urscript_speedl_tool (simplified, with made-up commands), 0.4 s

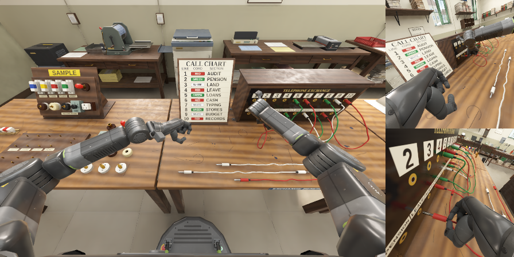R 414 541 539, 4 93 38, 99 0 -10, 0, tips 17 37 107, 19 53 108, 6 45 62, -10 43 56, -22 42 51. L -24 455 369, 52 85 1, -54 34 -77, 7, tips 18 -31 106, 18 -63 108, 6 -43 74, -10 -40 66, -22 -39 59. Base. Head 0 46. Camera 611, 0 73 68, 100 0 0

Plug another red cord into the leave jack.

right: speedl(in_tool([0.029, -0.003, 0.010, 0.00, 0.00, 0.00]), a=5)
right: rq_move(255)
right: set_thumb([0.000, 0.000, 0.000])
right: set_index([0.000, 0.000, 0.000])
right: set_middle([0.000, 0.000, 0.000])
right: set_ring([0.000, 0.000, 0.000])
right: set_little([0.000, 0.000, 0.000])
left: speedl(in_tool([0.000, 0.000, 0.000, 0.00, 0.00, 0.00]), a=5)
left: rq_move(236)
left: set_thumb([0.000, 0.000, 0.000])
left: set_index([0.000, 0.000, 0.000])
left: set_middle([0.000, 0.000, 0.000])
left: set_ring([0.000, 0.000, 0.000])
left: set_little([0.000, 0.000, 0.000])
set_base([0.000, 0.000, 0.000])
set_head([0.00, 0.00])
